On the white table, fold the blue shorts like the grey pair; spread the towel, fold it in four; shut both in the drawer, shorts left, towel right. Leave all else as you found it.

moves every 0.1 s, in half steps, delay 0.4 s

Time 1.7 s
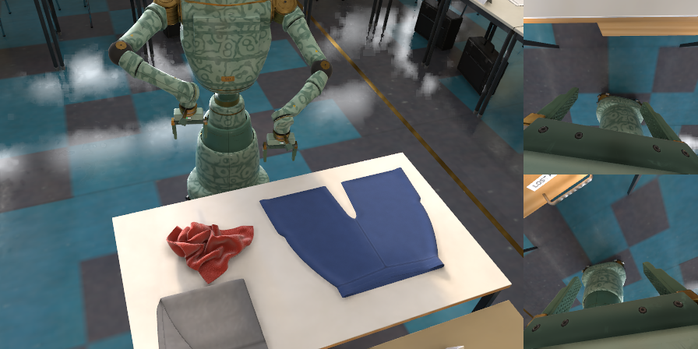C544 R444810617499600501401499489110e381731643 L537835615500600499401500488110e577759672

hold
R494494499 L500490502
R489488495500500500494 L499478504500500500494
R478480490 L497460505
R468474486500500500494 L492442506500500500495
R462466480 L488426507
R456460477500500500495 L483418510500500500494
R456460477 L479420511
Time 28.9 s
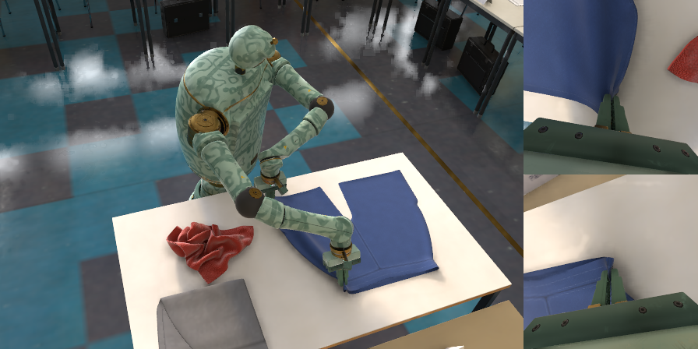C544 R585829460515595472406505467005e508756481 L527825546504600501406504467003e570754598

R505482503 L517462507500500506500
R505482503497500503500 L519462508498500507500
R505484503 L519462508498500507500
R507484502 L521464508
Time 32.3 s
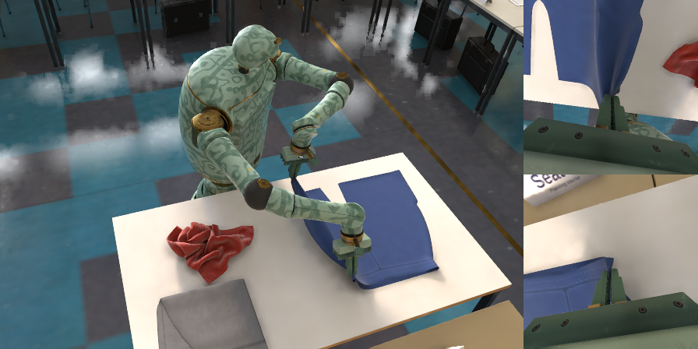C544 R590818462511594468405500468005e514749484 L546798552491600498406491467003e588740615

R470498491 B511511500
R469500489 B512511500
R469498489 B512512500
R467496489 B512512500
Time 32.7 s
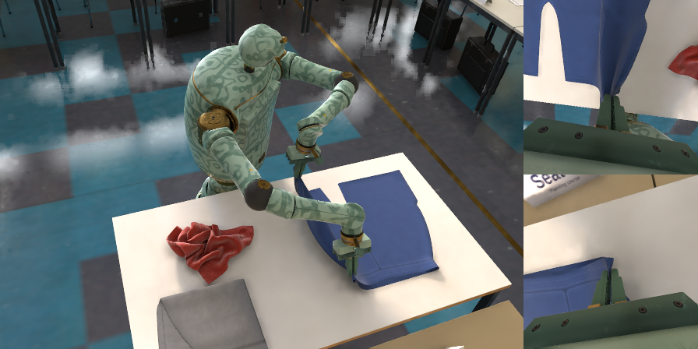C544 R590818462511594468405500467005e514748482 L551798554491600498406491467003e592740617

R467498489 B512512500
R467500488 B512512500
R467500487 B512512500
R470498491 B512512500
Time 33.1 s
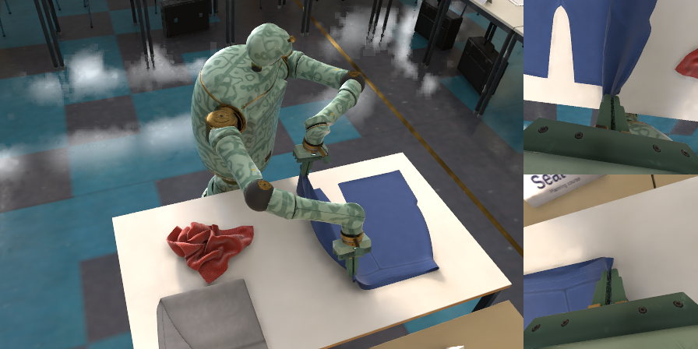C544 R590818462511594468405500468005e514748481 L558798556491600498406491467003e599740619

R470498491 B511511500
R470498491 B510510500
R472498490 B510510500
R474500489 B510510500
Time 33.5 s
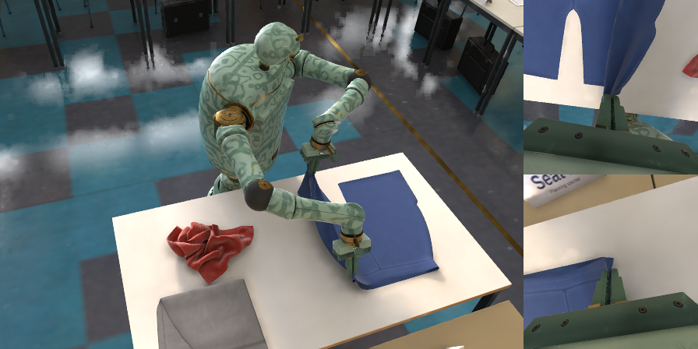C544 R590818462511594468405500467005e514747481 L564798559491600498406491467003e606740622

R479500492 B509509500
R479498494 B507507500
R481498493 B506506500
R484498495 B506505500
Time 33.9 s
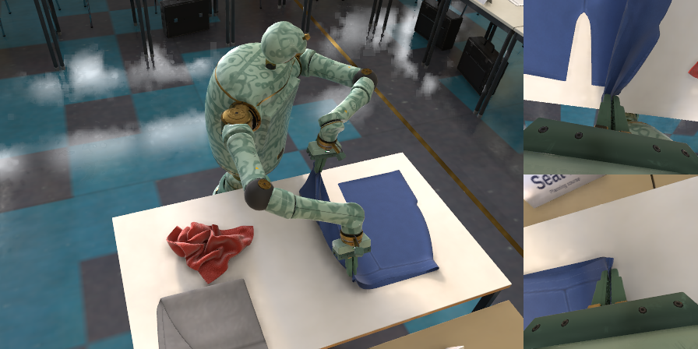C544 R590818462511594468405500467005e514747481 L570798561491600498406491467003e612740624

R489498497 B505505500
R492498496 B503504500
R493498498
R496498499
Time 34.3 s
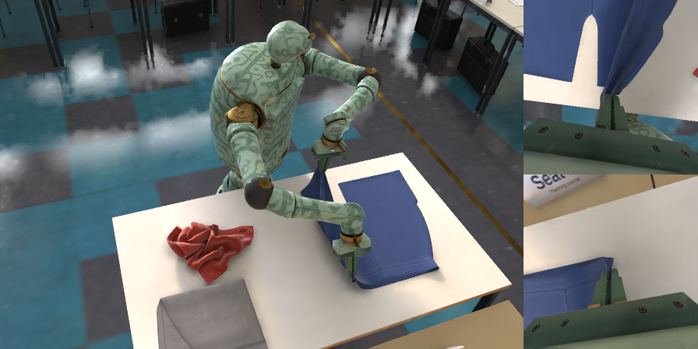C544 R590818462511594468405500468005e515746482 L574797562491600498406491467003e616740625

hold
hold
hold
hold
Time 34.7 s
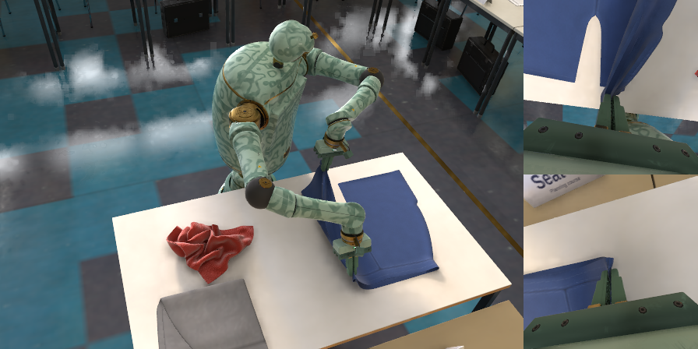C544 R590818462511594468405500468005e515746482 L576798563491600498406491467003e618740626

hold
hold
hold
B501501500
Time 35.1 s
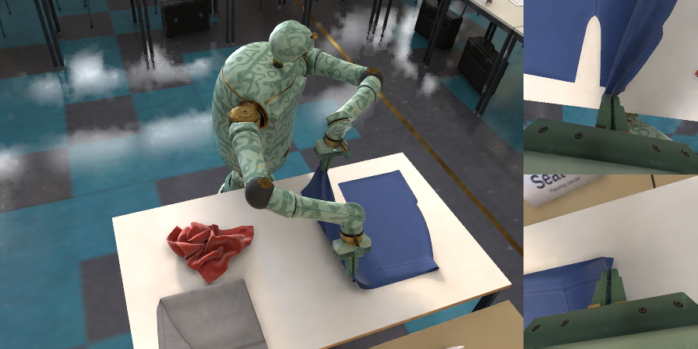C544 R590818462511594468405500468005e515746482 L575798563491600498406491467003e618740626

B503503500
B505505500
B509508500
B512512500
